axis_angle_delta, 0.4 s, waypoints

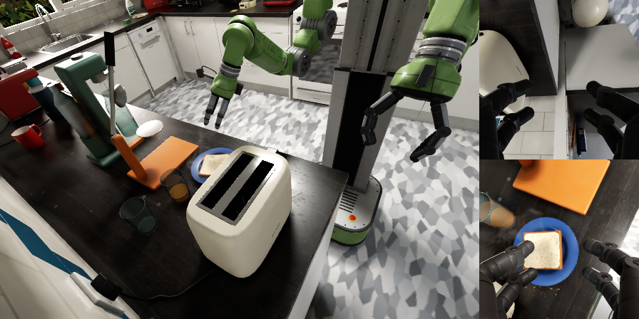R 528 -337 167, 35 -33 -88, -87 -46 -17, 55, tips 18 -36 147, 18 35 147, -18 36 147, -18 -35 147. L 569 152 259, 56 -8 -82, 14 99 0, 61, tips 18 38 147, 18 -38 146, -18 -38 147, -18 39 146. Camera 970 132 587, -53 -48 -70, -55 82 -15

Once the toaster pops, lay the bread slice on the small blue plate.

right position: -0.5 0.1 2.0; rotation: -0.40 -0.91 0.06 0.4; thumb: 0.0 0.0 0.0; index: 0.0 0.0 0.0; middle: 0.0 0.0 0.0; ring: 0.0 -0.1 0.0
left position: 0.0 0.0 0.0; gripper: 6.1; thumb: 0.0 0.0 0.0; index: 0.0 0.0 0.0; middle: 0.0 0.0 0.0; ring: 0.0 0.0 0.0
